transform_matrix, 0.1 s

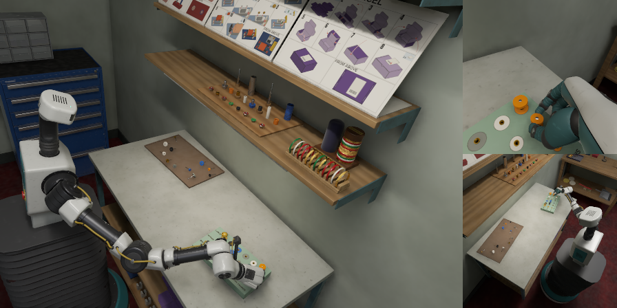R 628 -624 57, 44 37 -82, 68 -73 3, 5, tips 15 33 124, 16 62 125, 7 45 65, -10 42 57, -22 41 53. Base. Camera -10 -1207 1189, 49 66 -57, 85 -52 13
matrix: 0.585 0.680 0.442 0.628 0.569 -0.732 0.374 -0.624 0.578 0.032 -0.815 0.057; gripper: 0.005; thumb: 0.015 0.033 0.124; index: 0.016 0.062 0.125; middle: 0.007 0.045 0.065; ring: -0.010 0.042 0.057; little: -0.022 0.041 0.053
base: 0.000 0.000 0.000

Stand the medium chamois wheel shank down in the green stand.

matrix: 0.585 0.680 0.442 0.628 0.569 -0.732 0.374 -0.624 0.578 0.032 -0.815 0.059; gripper: 0.003; ring: -0.011 0.043 0.057; little: -0.021 0.040 0.053
